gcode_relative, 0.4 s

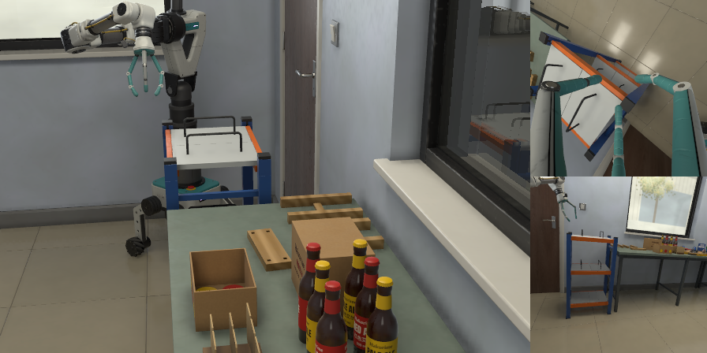R 463 -609 1033, 32 -30 -90, -68 58 -44, 69, tips 0 -41 200, 35 20 200, -36 20 200. Base. Camera 2443 -2286 1620, -61 72 -34, 77 64 -1

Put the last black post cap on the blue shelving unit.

M2
